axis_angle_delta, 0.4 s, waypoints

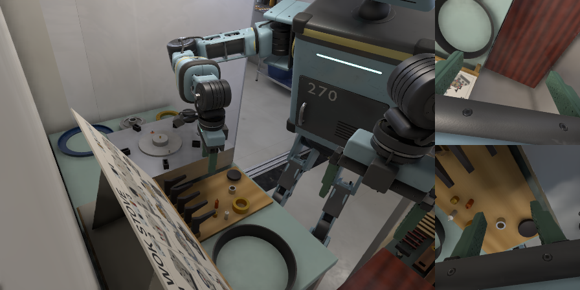R 446 -198 923, -1 0 -100, -54 -84 1, 59. L 520 192 1099, 0 0 -100, 0 100 0, 110. Base. Camera 912 192 1426, -64 -50 -59, -66 75 8

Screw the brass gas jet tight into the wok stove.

right position: 5.8 9.0 -1.8; rotation: 0.01 0.00 1.00 30.1
left position: 0.0 0.0 0.0
base: 0.0 0.0 0.0
